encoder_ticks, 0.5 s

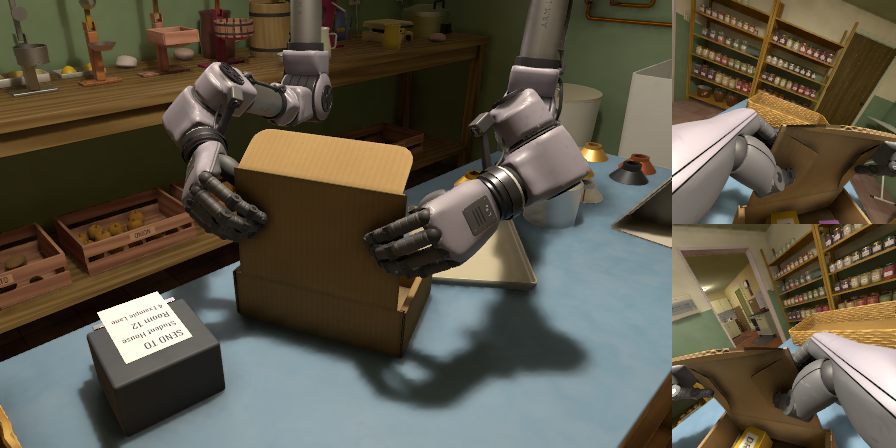R joints 1 -2 109 48 -62 14, 510 -80 167, 7 85 -52, 99 -1 11, 4, tips 14 35 123, 21 54 125, 5 54 125, -11 54 121, -30 54 109. L joints 2 -1 108 50 -62 13, 512 82 168, 5 -85 -53, -99 1 -11, 4, tips 14 -35 124, 21 -54 124, 5 -53 125, -11 -55 121, -29 -51 109. Torso joints 762. Base. Camera 1033 233 471, -82 -32 -46, -37 93 0
2063,2021,3291,2596,1347,2205,4,14,35,123,21,54,125,5,54,125,-11,54,121,-30,54,109,2073,2033,3282,2613,1340,2197,4,14,-35,124,21,-54,124,5,-53,125,-11,-55,121,-29,-51,109,762,0,0,2048

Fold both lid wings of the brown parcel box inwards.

2050,2072,3304,2638,1360,2218,8,14,32,123,21,56,125,5,56,125,-12,58,121,-30,57,109,2061,2083,3293,2654,1354,2209,7,14,-33,123,21,-56,124,5,-55,124,-12,-57,121,-29,-53,110,762,0,0,2048
